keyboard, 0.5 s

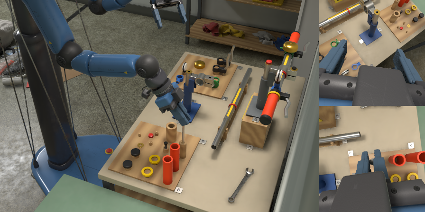R 74 911 1026, 54 81 -22, -36 0 -93, 12. L 41 784 1457, 28 67 -69, -93 -1 -38, 94. Base. Camera 1088, -1 64 77, 100 1 0

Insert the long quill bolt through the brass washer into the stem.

R> d1 r41 x12
